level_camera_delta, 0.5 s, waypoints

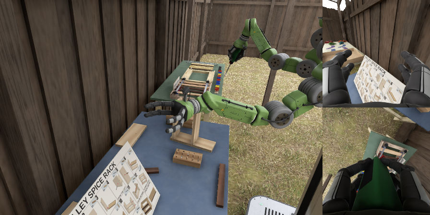R 539 354 1594, -22 94 26, -97 -20 -11, 18, tips 19 -16 145, 18 18 145, -18 18 145, -18 -18 145. L -2 363 670, -81 -1 -59, -59 0 81, 114, tips 18 65 146, 18 -65 146, -18 -65 147, -18 65 147. Base. Camera 790, 1 43 90, 100 -3 0

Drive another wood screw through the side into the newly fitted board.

R497499499500500500485t498528484i501458473m501458474r501540476 L504517513500502498502t500502500i500498500m500498500r500502500 B500500500
